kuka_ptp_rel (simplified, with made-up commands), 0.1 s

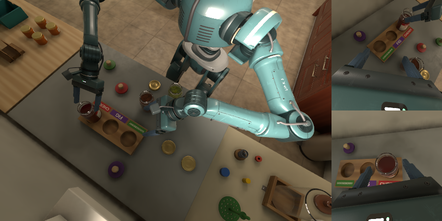R joints 93 33 -104 88 -118 42 45, 639 -94 986, 63 29 -72, 43 -90 1, 86. L joints 75 60 -71 118 -106 56 18, 507 153 1047, 52 -46 -72, -67 -74 0, 92. Torso joints 417. Base. Camera 594 319 1571, -29 -26 -92, -73 68 4

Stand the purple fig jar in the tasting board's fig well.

R: PTP_REL {A1 1.02, A2 1.42, A3 0.45, A4 2.12, A5 0.48, A6 1.16, A7 0.04}
L: PTP_REL {A1 -0.36, A2 -0.14, A3 0.09, A4 -0.01, A5 3.08, A6 -0.29, A7 -4.79}
